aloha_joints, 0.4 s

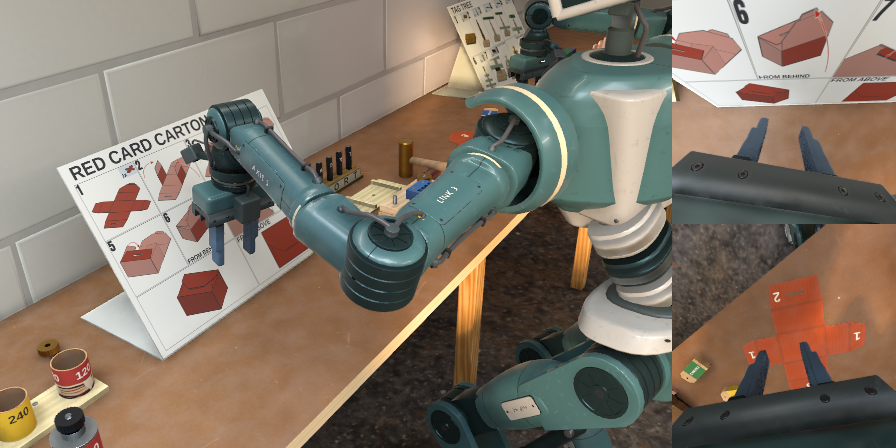R joints 107 69 -97 111 98 -96 48, 409 -331 122, 0 -1 -100, 10 99 -1, 44. L joints 106 109 -89 112 89 -98 4, 291 540 121, 16 3 -99, 3 -100 -3, 44. Torso joints 265. Base. Camera -491 942 613, 70 -54 -47, -62 -78 -4
[1.849, 1.907, -1.549, 1.956, 1.552, -1.705, 0.066, 0.40, 1.864, 1.212, -1.689, 1.937, 1.714, -1.684, 0.829, 0.40, 0.265, 0.000, 0.000, 0.000]

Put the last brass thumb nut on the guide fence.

[1.898, 2.005, -1.561, 1.711, 1.487, -1.558, -0.147, 0.40, 1.863, 1.212, -1.690, 1.937, 1.712, -1.683, 0.830, 0.40, 0.265, 0.000, 0.000, 0.000]
